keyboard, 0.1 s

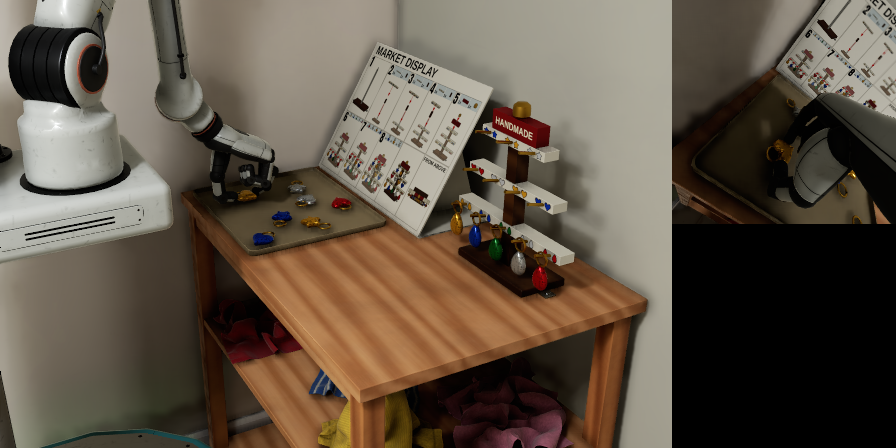R -199 716 1683, 1 100 3, 85 -3 53, 18, tips 24 39 154, 24 93 156, 9 62 93, -14 58 84, -30 57 76. Camera 726, -1 42 91, 100 1 0

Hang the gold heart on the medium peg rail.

> d14 r9 s6 i2 e2 j1 x15
